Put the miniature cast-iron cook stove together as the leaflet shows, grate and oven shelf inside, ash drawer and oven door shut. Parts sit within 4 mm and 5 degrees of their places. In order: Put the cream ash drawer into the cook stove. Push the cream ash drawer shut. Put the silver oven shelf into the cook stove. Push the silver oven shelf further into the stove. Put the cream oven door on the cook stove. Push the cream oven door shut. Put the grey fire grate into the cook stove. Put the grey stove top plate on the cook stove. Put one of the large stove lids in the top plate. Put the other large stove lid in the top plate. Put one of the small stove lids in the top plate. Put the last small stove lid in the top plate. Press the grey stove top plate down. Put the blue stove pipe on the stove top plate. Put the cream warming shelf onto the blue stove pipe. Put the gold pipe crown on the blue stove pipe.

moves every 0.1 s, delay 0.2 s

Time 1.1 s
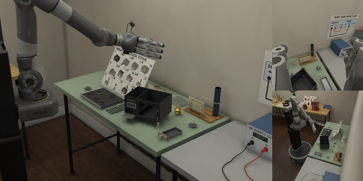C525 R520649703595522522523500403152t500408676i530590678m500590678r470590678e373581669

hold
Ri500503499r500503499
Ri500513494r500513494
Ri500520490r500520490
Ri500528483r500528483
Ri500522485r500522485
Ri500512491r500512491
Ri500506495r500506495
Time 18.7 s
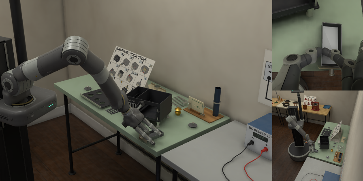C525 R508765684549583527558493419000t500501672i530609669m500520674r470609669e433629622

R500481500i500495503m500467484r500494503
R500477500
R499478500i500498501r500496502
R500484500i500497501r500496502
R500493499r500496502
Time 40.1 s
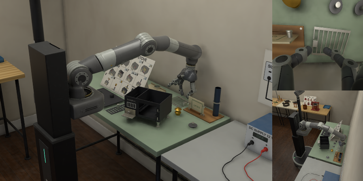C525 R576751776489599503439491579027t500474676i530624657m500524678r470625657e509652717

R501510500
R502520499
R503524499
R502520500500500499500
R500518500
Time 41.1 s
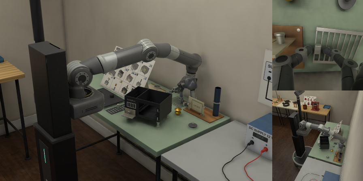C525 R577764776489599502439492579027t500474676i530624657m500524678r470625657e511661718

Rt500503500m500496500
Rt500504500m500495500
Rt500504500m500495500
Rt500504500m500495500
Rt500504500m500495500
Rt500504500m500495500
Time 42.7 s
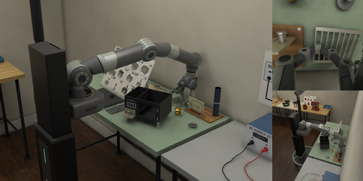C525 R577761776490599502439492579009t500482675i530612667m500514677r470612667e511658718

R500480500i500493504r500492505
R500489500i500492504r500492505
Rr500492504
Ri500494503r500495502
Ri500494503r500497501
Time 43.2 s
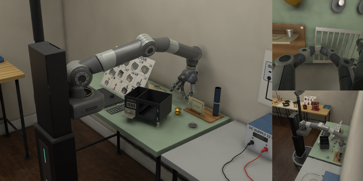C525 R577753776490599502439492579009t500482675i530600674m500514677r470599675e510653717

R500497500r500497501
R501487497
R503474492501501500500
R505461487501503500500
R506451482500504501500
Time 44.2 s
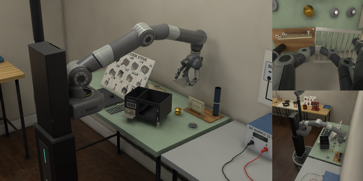C525 R581717760490599505449491586009t500482674i530595676m500514678r470595676e506633707

R500463450501513502500
R497477444501516502500
R494490440500517501500
R490504440500517501500e484473463
R486515443501517501500e484477465
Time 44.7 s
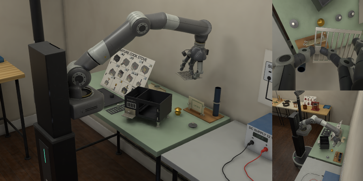C525 R580704734491599508472490595009t500482674i530595676m500514678r470595676e498615690

R482524446501517501500
R480529450501516501500
R477533454501515501500
R475536455501514501500
R473537458500513500500
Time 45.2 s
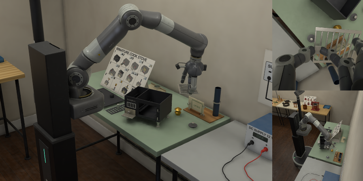C525 R568720703493599513506488599009t500482674i530595676m500514678r470595676e489605674

R471538462500513500500
R469538465501513500500
R468539466501512500500
R466539467501511500500
R463539469500511500500
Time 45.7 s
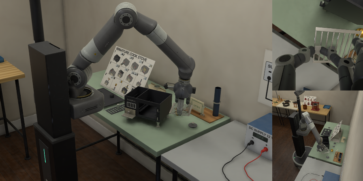C525 R553739685496599515528487595009t500482674i530595676m500514678r470595676e485602665

R463535473500510500500
R466530478501508500500
R474523484500506500500
R482515490500504500500
R491507496500502500500
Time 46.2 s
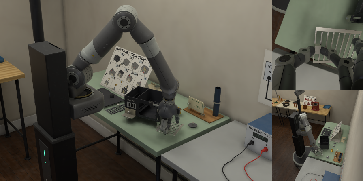C525 R534758671499599516544486589009t500482674i530595676m500514678r470595676e486604657

R497501498
hold
R500499500
R500500500
R500504500
R500507500501501499500
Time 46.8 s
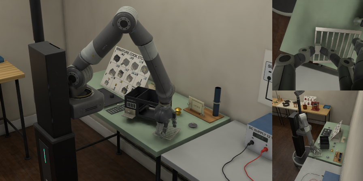C525 R533759670499599516545486588009t500482674i530595676m500514678r470595676e486604656

R500509500
R500508500
R500508501500500499500
R500507501
R500504500
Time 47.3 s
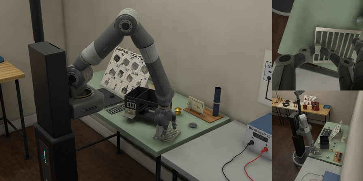C525 R533764671500599516546485588009t500482674i530595676m500514678r470595676e489607655

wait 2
Rt500513495m500478490
Rt500500501m500499500
Rt500498500m500501500
Rt500497500m500502500
Rt500496499m500502499
Rt500491500i500508496m500509499r500508496
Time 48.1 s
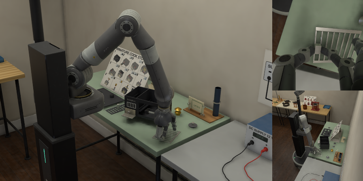C525 R533765671501599516546485588013t500481675i530595676m500517678r470595676e489608654

Rt500483501i500517491m500515499r500516491
Rt500481502i500520488m500512501r500517490
Rt500481502i500519487m500506501r500516490
R499502499t500484502i500513490r500512491
R499497499t500486502i500509492r500510492
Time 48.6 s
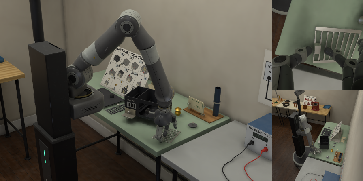C525 R533765671501599516546485588037t500470674i530612667m500530678r470610667e489608655

R499487499i500505496r500508494
R500478499501501500500t500497502i500503497
R500474497501503500500t500508501
R503480493500507500500t500511500
R505490487500513501500i500505496
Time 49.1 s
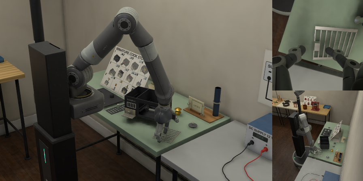C525 R533758670501599517547485587051t500457676i530624658m500531678r470625657e483602655

R508497480500520501500i500505496
R510500473500527501500
R511500470500530501500
R512499469500531501500
R512499469501531501500r500501499
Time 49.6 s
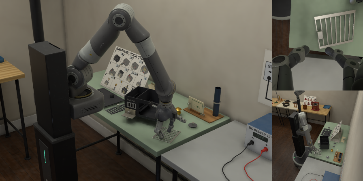C525 R537754660506599515575485565041t500466676i530624657m500531678r470624658e482601655

R511499469501531500500
R511499469501531500500
R512499469501531500500
R512500469502531500500
R512499469502531499500
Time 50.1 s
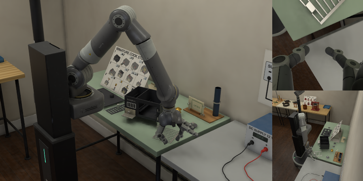C525 R544753641513598512599486504041t500467676i530625657m500531678r470623658e484603653

R511499469502531499500
R511499470502530499500
R512499470503530499500
R512499469503531498500
R512499469503531498500
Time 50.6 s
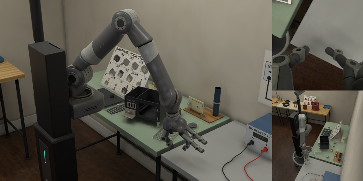C525 R551753623520598507584487447041t500467676i530625657m500531678r470623658e487607652

R512499470504531498500
R511499471504529498500
R510499472503527497500
R509499477502523497500
R506499484502517498500
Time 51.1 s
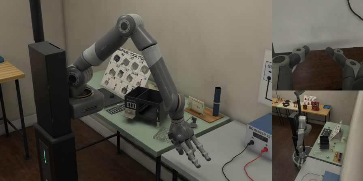C525 R556752608525597502545490411041t500467676i530625657m500531678r470623658e492611651

R504499491501510499500
R501500496
hold
R500500500
hold
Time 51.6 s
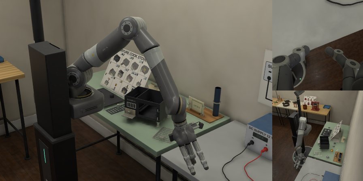C525 R559752602527596498524491403041t500467676i530625657m500531678r470623658e494613651

B499500502
B495500510
B488500522
R500499501 B482499533
B477499544
B472499552
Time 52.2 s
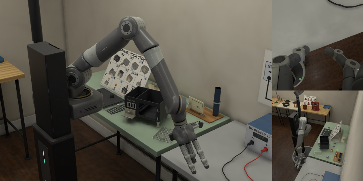C525 R559752608527596500530491405041t500467676i530625657m500531678r470623658e491613653

R500500500 B468498560
R499500500 B464498568
B462497572
R500500500 B460497575
B458497576
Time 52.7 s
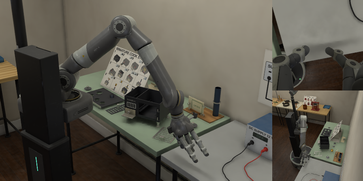C525 R555752632526596506552491415041t500467676i530625657m500531678r470623658e479613660

B458497576
B460497576
B461497572
B463497567
B467498560
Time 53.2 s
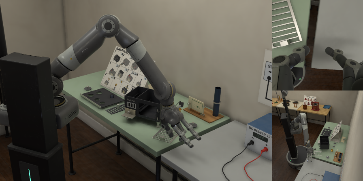C525 R545752656524596513572491431041t500467676i530625657m500531678r470623658e462613663

B472498552
B476499544
R500500500 B482499534
B487499524
R501500500 B493499513
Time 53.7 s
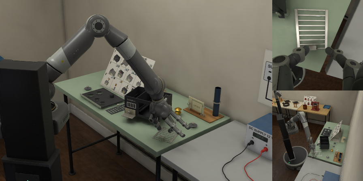C525 R532752672521596518585491448041t500467676i530625657m500531678r470623658e451613662

R501500499
hold
hold
hold
hold
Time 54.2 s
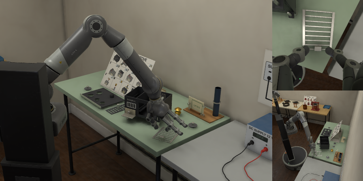C525 R531752674520596518586491450041t500467676i530625657m500531678r470623658e450613661

R502500495500501500500 B500500500
R503500491501502500500
R502500492501502500500
hold
hold
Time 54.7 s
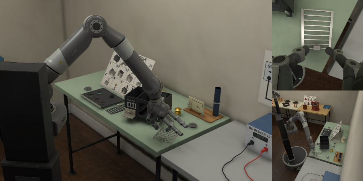C525 R532752671520596518585492449041t500467676i530625657m500531678r470623658e451613660

hold
R500509501
R500519502499499500500
R500522502
R500519501
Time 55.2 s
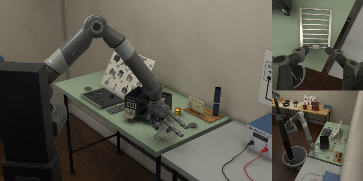C525 R532756671520596518586492449041t500467676i530625657m500531678r470623658e453615660

R499516499
R499514499
R500508500
hold
hold
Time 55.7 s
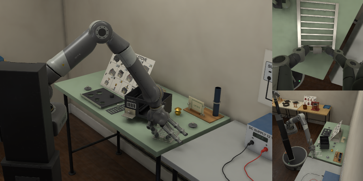C525 R532764671520596518586492449040t500467676i530625657m500531678r470623658e457620660

Rt500505500m500495500
hold
Rt500505500m500495500
Rt500505500m500495500
Rt500505500m500495500
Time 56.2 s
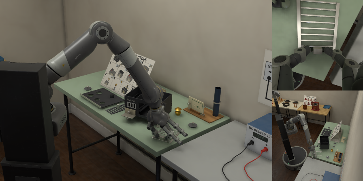C525 R532764672520596518586492449032t500471676i530625657m500526678r470623658e457620660

Rt500505500m500495500
Rt500505500m500495500
Rt500505500m500499500
Rt500505500
Rt500509497i500498502m500484494r500499500
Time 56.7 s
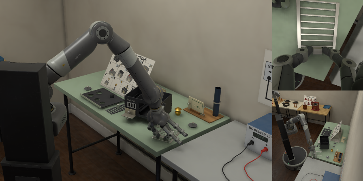C525 R532764671520596518586492449021t500477676i530625657m500522679r470623658e457620660

Rt500518492i500495504m500468485r500496503
R501501500t500526487i500492507m500456476r500493506
R500499500i500493506m500458477r500493505
R500495500i500492506m500458477r500495504
R500488500i500492506r500495503
R500480500i500493505r500493504
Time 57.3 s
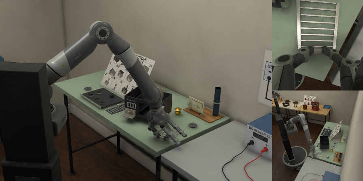C525 R532764671520596518586492449017t500479675i530617663m500520678r470613667e457619660

R500477500i500492505r500495503
R500478500r500493504
R500484500i500495503r500493504
Ri500495503
Ri500495503r500495502
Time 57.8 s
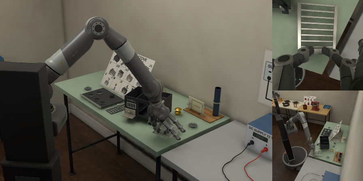C525 R532754672521596518586491449017t500479675i530606671m500520678r470605672e451614661

hold
R500499500r500497501
R495498496500500499500r500496502
R487497489500500498500
R476494482499500496500
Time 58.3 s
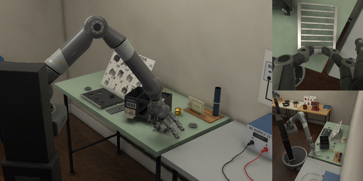C525 R532753671520596518586491449017t500479675i530601674m500520678r470598675e451613660

R466492475499500494500
R460491478499500493500
R459490486499500494500
R460489495499500495500
R462488508499500495500
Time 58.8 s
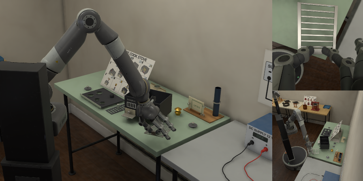C525 R513749661531594515584481449017t500479675i530601674m500520678r470594677e441600645

R463487521499500495500
R468486532499500495500
R475486538499499493500
R483488536499499493500
R490491527499500493500
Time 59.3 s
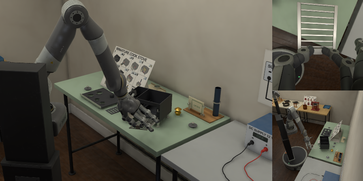C525 R497742671540591513581471450017t500479675i530601674m500520678r470594677e430592637

R495493518500500494500
R498496508
hold
hold
hold
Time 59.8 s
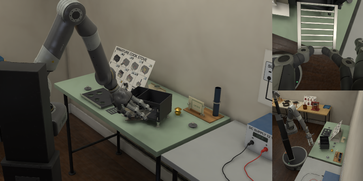C525 R493739681549587512578463451017t500479675i530601674m500520678r470594677e428591640

R504500507500499500500
R508501513e508505506
R511502518e510506509
R512501519500500501500e509507510
R510501517502500504500
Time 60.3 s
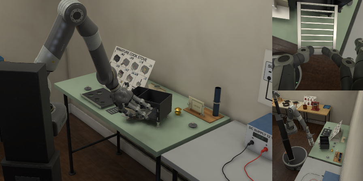C525 R496739686548587512579463451017t500479675i530601674m500520678r470594677e431593642

R508503512504500506500
R509502509505500507500
R508502508505500508500e512506491
R508502508505500508500e521510477
R509503507505500508500
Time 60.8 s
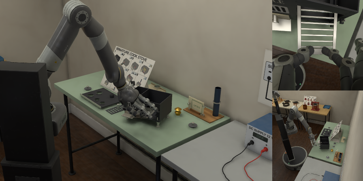C525 R501741693540590516582473449017t500479675i530601674m500520678r470594677e436596643

R509503509505500508500
R509503511505500507500
R510503514504500505500
R510503516503499503500
R509504516
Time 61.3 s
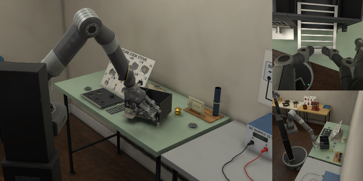C525 R506743699526594524584490447017t500479675i530601674m500520678r470594677e450605629

R507504512501500500500
R503503507e507507501
Re503504498
hold
hold
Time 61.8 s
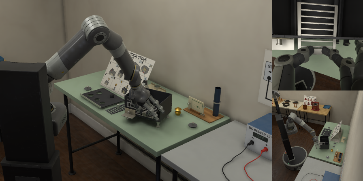C525 R509745704524594526585492448017t500479675i530601674m500520678r470594677e455610628

R500499500500500500500t500522490m500464482
Rt500509496m500484494
Rt500499500m500500501
R500500500t500498500m500502500
Rt500498500m500503500
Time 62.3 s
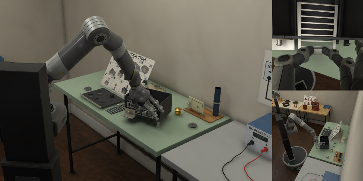C525 R509745704524594525585492448018t500478675i530601674m500520678r470594677e455610628

Rt500497500m500503499
Rt500493500i500510494m500507499r500513493
Rt500491500i500514491m500506500r500519490
Rt500491500i500514491r500523486
Rt500493500i500511491
